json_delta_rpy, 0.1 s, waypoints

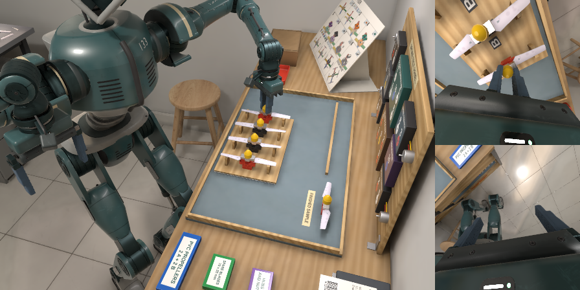R 281 -302 1059, 0 0 -100, 4 -100 0, 110. L 282 400 850, 0 0 -100, -95 32 0, 20. Base. Camera 910 -468 1589, -54 54 -65, 73 69 -3

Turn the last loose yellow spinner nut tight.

{"right": {"position": {"x": 0.2, "y": -0.4, "z": 0.1}, "rotation": {"roll": 0.1, "pitch": 0.1, "yaw": -0.3}}, "left": {"position": {"x": 0.0, "y": -0.4, "z": 0.6}, "rotation": {"roll": -0.4, "pitch": 0.4, "yaw": -42.0}, "grip": 0.00}, "base": {"forward": -0.3, "left": 0.1, "turn_left": 0.0}}
